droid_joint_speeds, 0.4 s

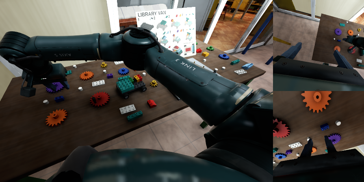R joints 95 -11 -91 60 -105 85 -99, 538 123 78, 34 -1 -94, 16 99 5, 40. L joints 16 106 29 112 107 -94 28, 369 401 340, 56 1 -83, 0 -100 -1, 110. Torso joints 229. Base. Head -24 46. Camera 103 -33 398, 64 -28 -72, -41 -91 0

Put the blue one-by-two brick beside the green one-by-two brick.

[-0.06, -0.27, -0.09, -0.35, -0.06, -0.13, -0.34, 0.63, 0.00, 0.00, 0.00, 0.00, 0.00, 0.00, 0.00, 0.00, 0.000, 0.000, 0.000, 0.000, 0.00, 0.00]
